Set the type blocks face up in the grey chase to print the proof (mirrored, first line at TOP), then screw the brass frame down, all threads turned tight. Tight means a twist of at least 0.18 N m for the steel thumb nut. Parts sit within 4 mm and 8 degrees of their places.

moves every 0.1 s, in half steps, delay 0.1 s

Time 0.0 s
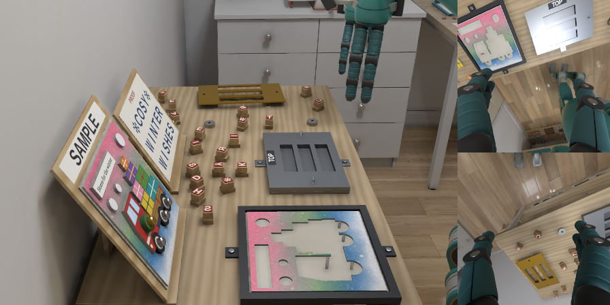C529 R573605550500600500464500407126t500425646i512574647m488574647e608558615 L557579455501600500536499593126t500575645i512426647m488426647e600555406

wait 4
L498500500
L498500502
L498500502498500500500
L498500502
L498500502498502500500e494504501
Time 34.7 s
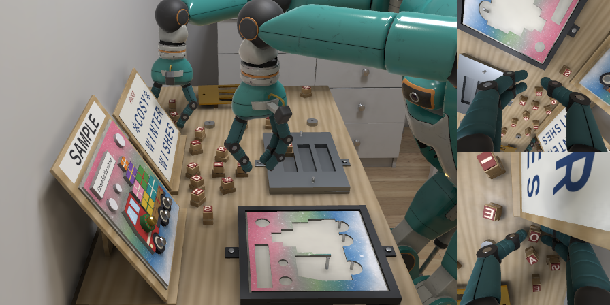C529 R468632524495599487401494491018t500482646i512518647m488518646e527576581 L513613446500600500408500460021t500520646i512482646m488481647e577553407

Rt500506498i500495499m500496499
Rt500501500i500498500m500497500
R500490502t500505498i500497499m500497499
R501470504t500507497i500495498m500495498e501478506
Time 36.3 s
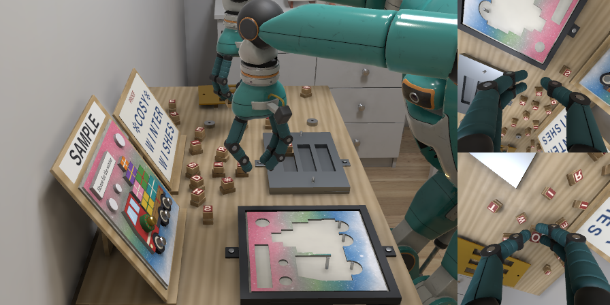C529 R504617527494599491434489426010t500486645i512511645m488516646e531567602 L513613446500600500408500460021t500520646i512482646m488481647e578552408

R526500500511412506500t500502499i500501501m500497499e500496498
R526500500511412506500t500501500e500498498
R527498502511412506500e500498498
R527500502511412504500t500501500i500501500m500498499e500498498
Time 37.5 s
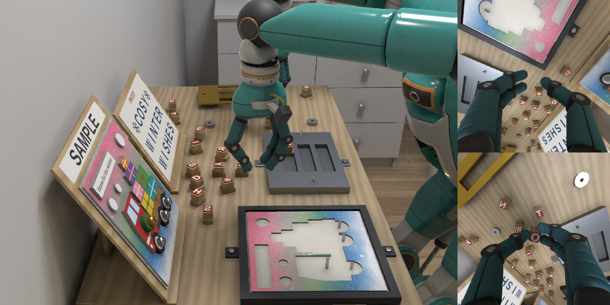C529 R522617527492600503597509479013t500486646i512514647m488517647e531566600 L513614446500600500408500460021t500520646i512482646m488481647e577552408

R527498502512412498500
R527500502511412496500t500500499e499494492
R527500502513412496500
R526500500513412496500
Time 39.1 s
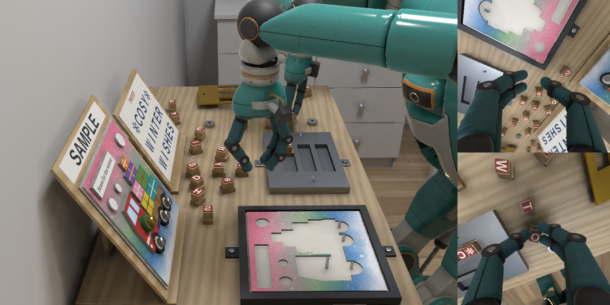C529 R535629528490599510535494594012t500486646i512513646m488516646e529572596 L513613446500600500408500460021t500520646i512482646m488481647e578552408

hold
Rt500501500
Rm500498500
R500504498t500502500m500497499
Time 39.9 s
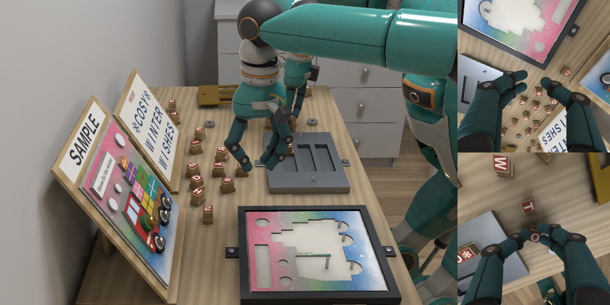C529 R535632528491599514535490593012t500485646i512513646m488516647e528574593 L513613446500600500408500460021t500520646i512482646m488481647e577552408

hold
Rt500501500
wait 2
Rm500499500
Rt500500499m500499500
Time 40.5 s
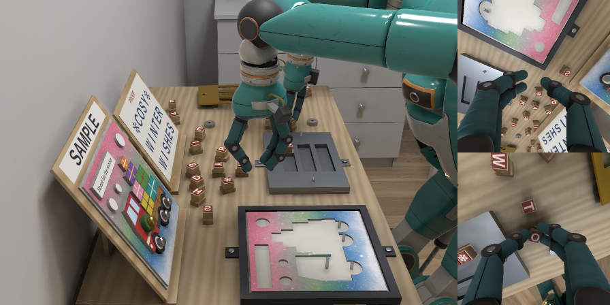C529 R535632528491599514535490593012t500486646i512513646m488516647e528574593 L513613446500600500408500460021t500520646i512482646m488481647e578552408

Rt500499500i500501500m500501500
Rt500497500i500503500m500503500
Rt500496500i500505500m500504500
Rt500493500i500507500m500506500
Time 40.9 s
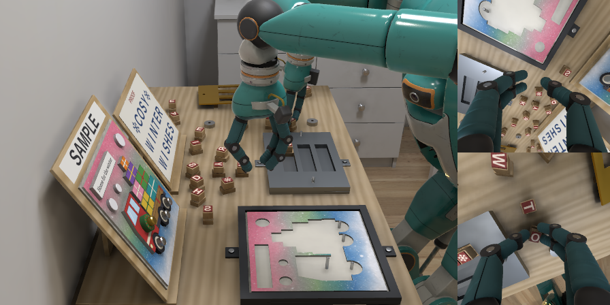C529 R535632528491599514535490593016t500484646i512515646m488518647e528574593 L513613446500600500408500460021t500520646i512482646m488481647e578552408

Rt500493500i500507500
Rm500502500
hold
hold
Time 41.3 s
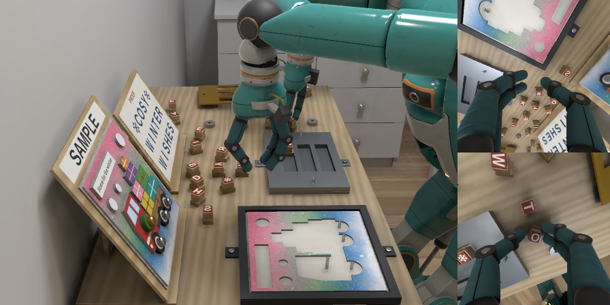C529 R535632528491599514535490593029t500476646i512522646m488523647e528574593 L513613446500600500408500460021t500520646i512482646m488481647e578552408

R500492500
R500474500
R500452500500504500500
R498430500498514500500e504450501
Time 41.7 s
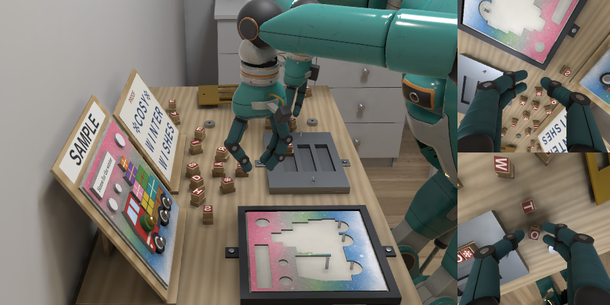C529 R535627528491599514536490593029t500476646i512522646m488523647e529571593 L513613446500600500408500460021t500520646i512482646m488481647e578552408

R498430500494532501500e509432507
R500456500490558504500e508454513
R500484502489576506500e506482511
R500498500489584506500e504492510
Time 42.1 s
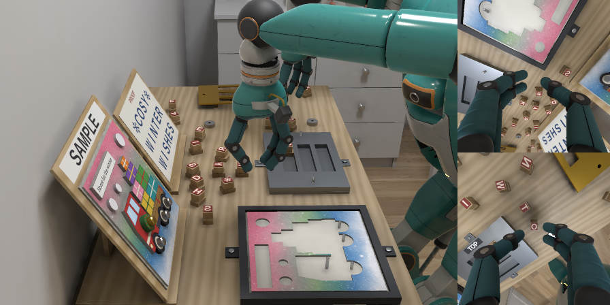C529 R535617528493599511569497572029t500476646i512522646m488523647e530562595 L513613446500600500408500460021t500520646i512482646m488481647e578552408

R498500500490586504500
R500500500490586502500
R500498500490586502500
R500502502490586502500
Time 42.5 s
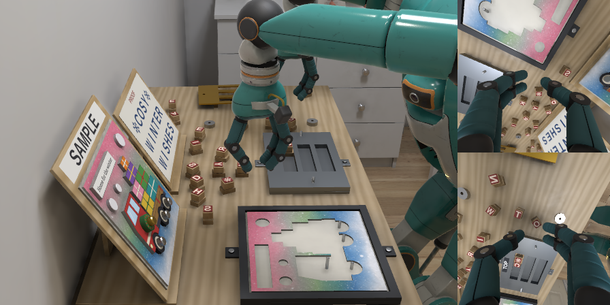C529 R535616527496600507599502517029t500476646i512522646m488523647e531561598 L513613446500600500408500460021t500520646i512482646m488481647e578552408

R498502500490586502500e506490511
R498500500492586501500
R500498500494588499500
R500500500493586497500
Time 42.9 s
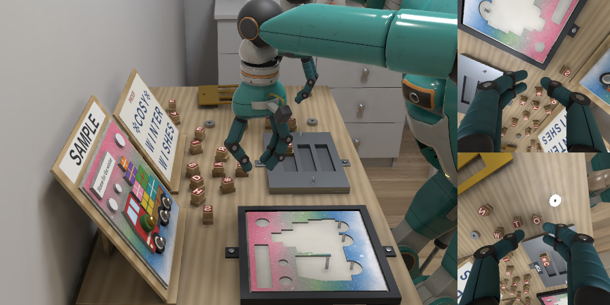C529 R535616527499600502584502446029t500476646i512522646m488523647e532560600 L513613446500600500408500460021t500520646i512482646m488481647e578552408

R498504500493582497500
R500514502495570497500
R500524500495554497500
R500528500498530498500
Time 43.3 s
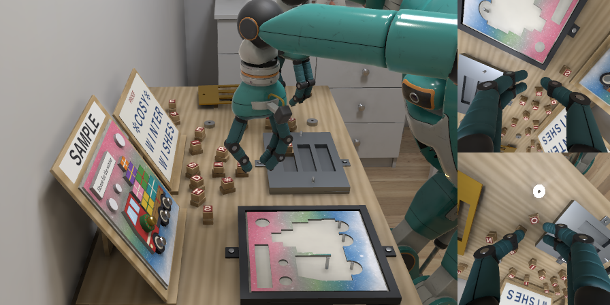C529 R534619527501600499553498415029t500476646i512522646m488523647e532561603 L513613446500600500408500460021t500520646i512482646m488481647e577552408

R500526500500512500500
hold
hold
R500500500
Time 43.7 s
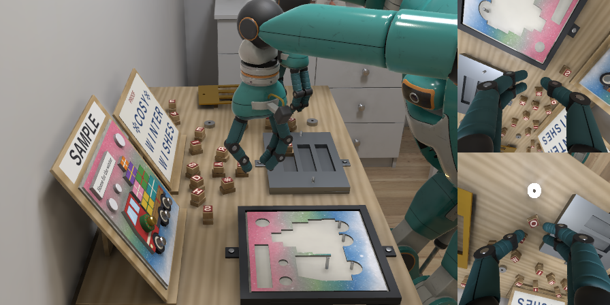C529 R535623527501600499549498413029t500476646i512522646m488523647e532563603 L513613446500600500408500460021t500520646i512482646m488481647e577552408

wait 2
R500514500500496500500
R502528502500494500500
R502536502500494500500
R502534500
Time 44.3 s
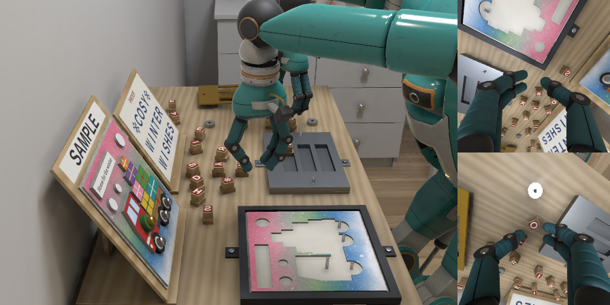C529 R535628528501600499552499414029t500476646i512522646m488523647e532566603 L513613446500600500408500460021t500520646i512482646m488481647e577552408

R502530500500498500500
R500520500500498500500
R500510500
hold
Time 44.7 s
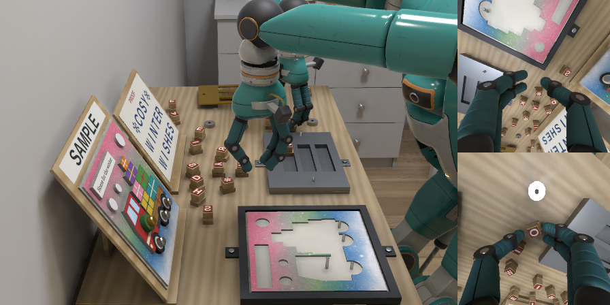C529 R535632528501600499553498415029t500476646i512522646m488523647e531568603 L513613446500600500408500460021t500520646i512482646m488481647e577552408

hold
Rt500505499i500496500m500494499
Rt500506499i500495500
Rt500505500m500494500
Rt500502500i500499500m500499500
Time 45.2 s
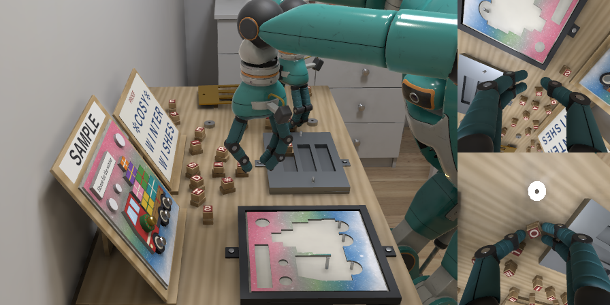C529 R535632528501600499553498415020t500481645i512519647m488517646e531568603 L513613446500600500408500460021t500520646i512482646m488481647e577552408

Rt500506498i500495498m500495498
Rt500502500i500497500m500499500
Rt500505498i500496499m500495499
Rt500510496i500491497m500492497
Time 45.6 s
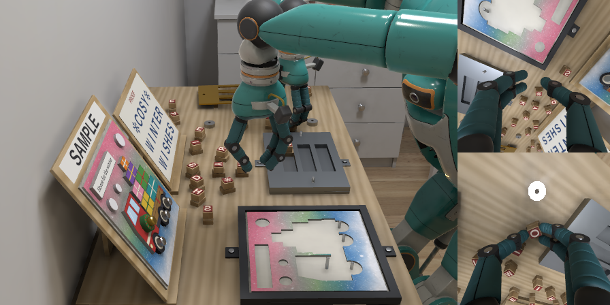C529 R535632528501600499553498415015t500484645i512517646m488515646e531568603 L513613446500600500408500460021t500520646i512482646m488481647e577552408

R500498500t500514494i500489496m500489496
R500484500t500510496i500490496m500493497
R500464500t500508498i500490497m500497500
R499446496500498500500t500505498i500492497m500501501
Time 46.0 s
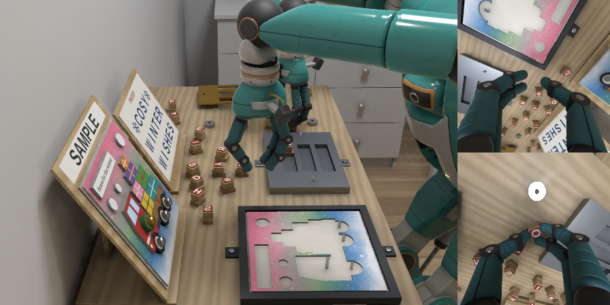C529 R535630528501600499553498415008t500487643i512517646m488507643e531566603 L513613446500600500408500460021t500520646i512482646m488481647e577552408

R498436486500492502500t500504499i500493498m500502501
R496446454501478506500t500502499i500494498m500503501
R494464418502462512500t500501500i500495499m500504502
R492482394503452516500t500499500i500496499m500504501e485484387
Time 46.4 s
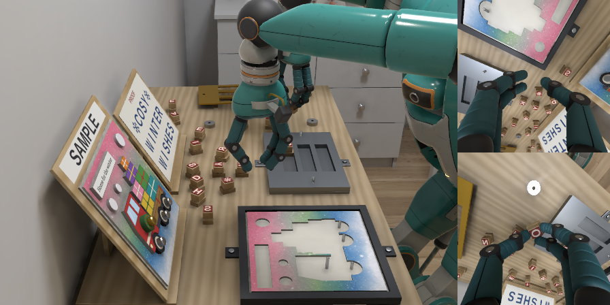C529 R534617518497600499566502425011t500486644i512517646m488510645e530562593 L513613446500600500408500460021t500520646i512482646m488481647e577552408

R492494384505446515500i500497499m500503501e492486380
R492500384507446515500t500499500
R494508392507448515500t500501500
R494526418504460513500t500503499i500496499m500499500
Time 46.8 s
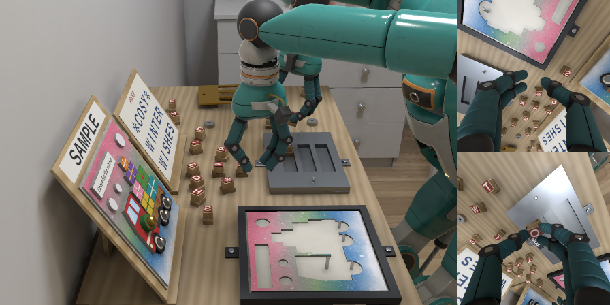C529 R532617496487599501587511452014t500484645i512516646m488512646e529560567 L513614446500600500408500460021t500520646i512482646m488481647e577552408

R497544446501474508500t500505499
R498544476501488504500
R499530494t500503499i500495499
R500514500t500502500i500496499
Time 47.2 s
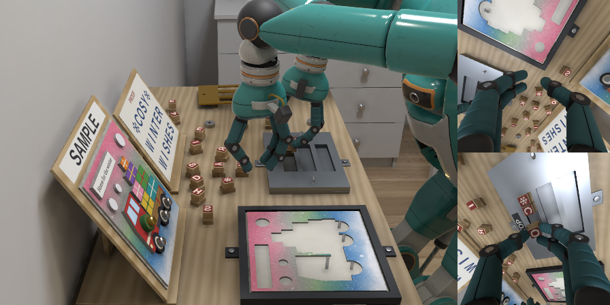C529 R531625486482598500593517468012t500485645i512517647m488511646e530564560 L513613446500600500408500460021t500520646i512482646m488481647e577552408

Rt500501500m500501500
Rt500501500i500497499
Rt500500499
Ri500498500m500501501
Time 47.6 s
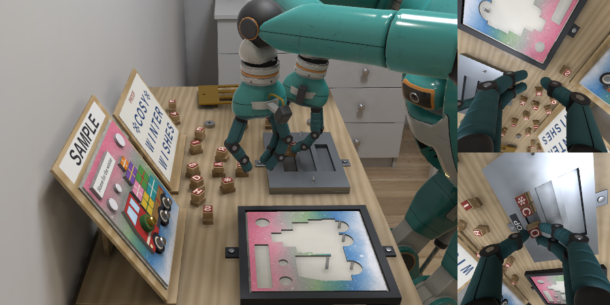C529 R531626486482598500593517467013t500484645i512517647m488512646e530565560 L513613446500600500408500460021t500520646i512482646m488481647e578552408

Rm500501501
Rt500501500
Ri500497499
R498502502i500498499
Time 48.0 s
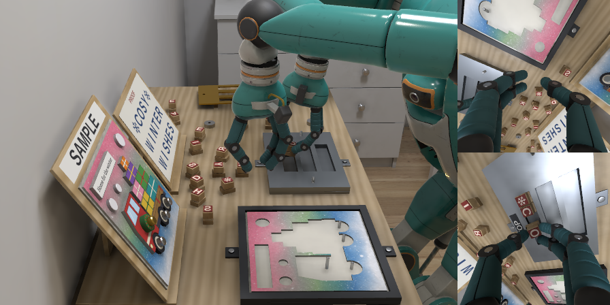C529 R531626486482598500593517467014t500484645i512517647m488513647e530565560 L513613446500600500408500460021t500520646i512482646m488481647e578552408

R498506513498502498500
R497510521496502499500
R499510516
R499508506t500501500
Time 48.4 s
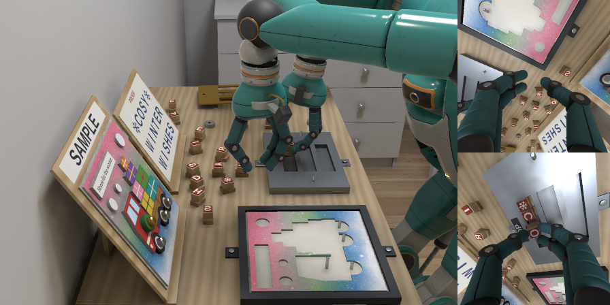C529 R531627489482598498593516466014t500483645i512516647m488513647e529566564 L513613446500600500408500460021t500520646i512482646m488481647e578552408

R502506500500500498500i500499500
R502504498499500494500
R498502500499500482500
R494502501499500472500
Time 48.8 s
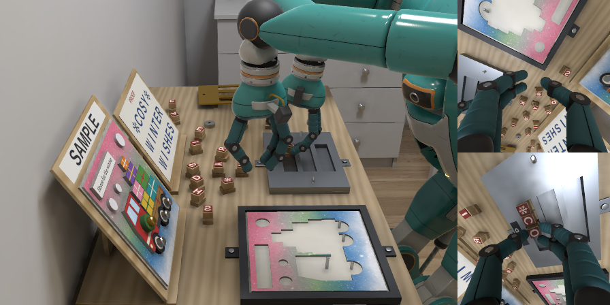C529 R531628489489599498594510466015t500483646i512517647m488513647e529568565 L513613446500600500408500460021t500520646i512482646m488481647e578552408

R494504501500500476500
R494506501500500486500
R496508501501500494500
R498508502
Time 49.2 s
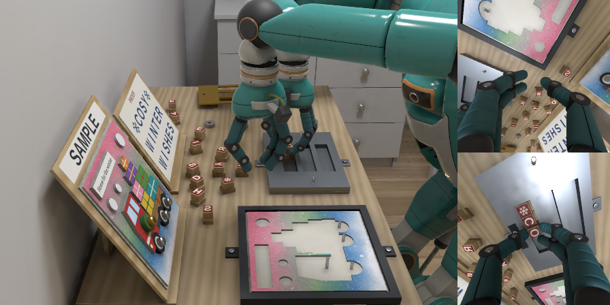C529 R530629489501600498594498466014t500483646i512517647m488513647e528571565 L513613446500600500408500460021t500520646i512482646m488481647e577552408

R500506502
Rm500501500
hold
hold
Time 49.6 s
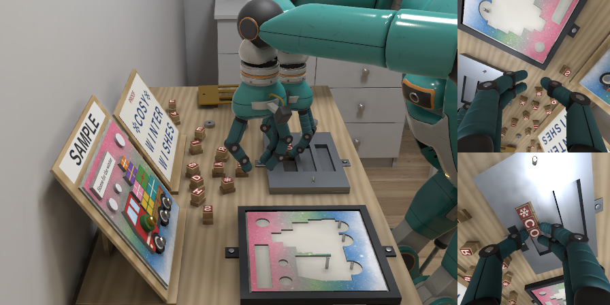C529 R530630490501600498594498466015t500483646i512517647m488514647e528571566 L513613446500600500408500460021t500520646i512482646m488481647e577552408

Ri500499500 Lt500504500i500495501m500496500
Rt500501500i500499500m500499500
Rt500498500i500502500m500501500 Li500496500
Rt500497500i500503500m500503500
Rt500497500m500503500
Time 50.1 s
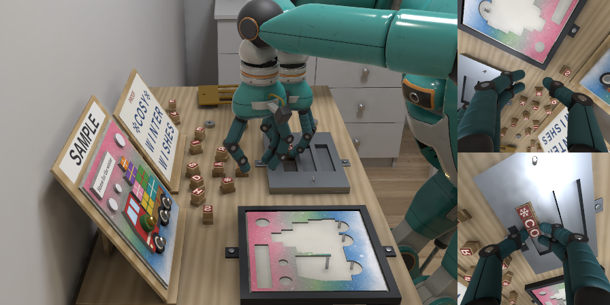C529 R530630490501600498594498466017t500482646i512518647m488515647e528571566 L513613446500600500408500460029t500524646i512478647m488478647e577552408

Ri500501500m500504500
R500490500e500488502 L491500508500494502500
R500470500e502476500 L477502522502484502500
R498450511500498500500i500499500 L458504542505470503500
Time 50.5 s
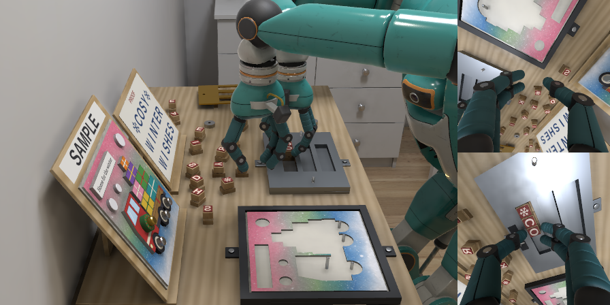C529 R530626490501600498594498466021t500480646i512519647m488518647e528569566 L509614450499600501412500452029t500524646i512478646m488477647e576553409

R493432532500496498500 L438506563509456505500
R488442563500492500500 L422510578511444504500
R482466596500488500500 L412510588513438504500
R478490619500486500500e503494613 L417514583513442504500
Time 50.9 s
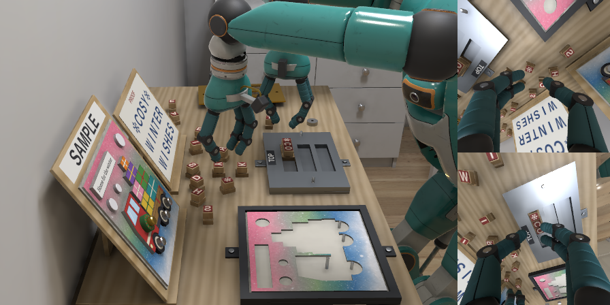C529 R527616506502600498596498473021t500480646i512519647m488519647e528564578 L492616467494600508439503421029t500524646i512478646m488477647e563555424

R477496626502484500500e512496620 L429522571511450502500
R478496623502484502500e522498616 L452528549506464501500
R478496623502484502500e532496614 L474530525504482501500
R479498625502484500500e542496613 L489524508
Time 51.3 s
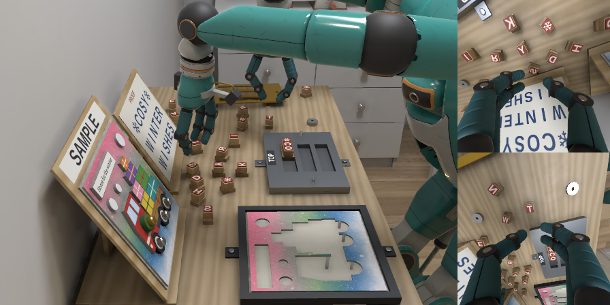C529 R523615530501600498599499483021t500480646i512518647m488519647e533563605 L483621476492599511458506410029t500524646i512478646m488477647e556561438

R478496623502484500500 L496510503
R478496623502484502500
R478498623502484502500
R478496623502482500500
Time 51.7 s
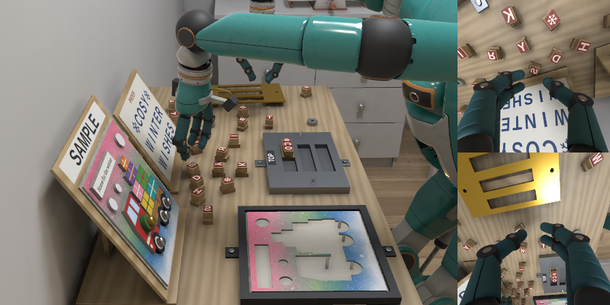C529 R518615557500600499600500495021t500480646i512518647m488519647e545562627 L483622476491599511458506410029t500524646i512478646m488477647e556561438

R478496623502482500500
R479496615502486502500e572482565
R482498598502488502500
R484498574500490500500
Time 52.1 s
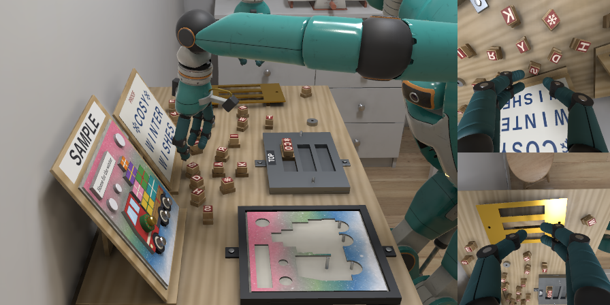C529 R514614582500600500600500507021t500480646i512518647m488519647e559559641 L483622476491599511458506410029t500524646i512478646m488477647e556561438

R490498548500492500500
R495498527
hold
hold
